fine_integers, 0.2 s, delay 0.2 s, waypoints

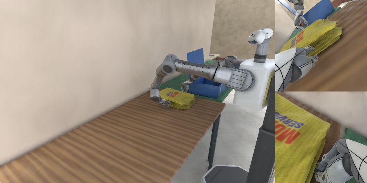R 714 -179 35, -12 13 -98, 99 13 -10, 0, tips 18 44 133, 26 54 136, 7 53 135, -11 55 131. L 636 216 0, 2 -11 -99, -22 97 -11, 39, tips 31 -105 101, 29 -155 104, 3 -166 110, -19 -157 106. Base. Camera -309 1283 741, 72 -59 -36, -64 -77 -2
71351,-17945,3519,-19617,-22276,-224,0,1752,4353,13264,2561,5387,13554,668,5330,13467,-1131,5501,13133,63562,21600,-48,-3426,31060,-1679,3927,3051,-10490,10080,2903,-15502,10433,311,-16572,10980,-1911,-15661,10554,0,0,0

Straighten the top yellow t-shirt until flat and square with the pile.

70785,-17996,3503,-19592,-22279,-219,8,1849,4555,13200,2532,5541,13582,573,5442,13521,-1130,5506,13131,62800,21409,-6,-3438,31083,-1822,3916,3023,-10500,10088,2911,-15473,10541,568,-16728,10815,-1920,-15623,10499,-3,-53,-1
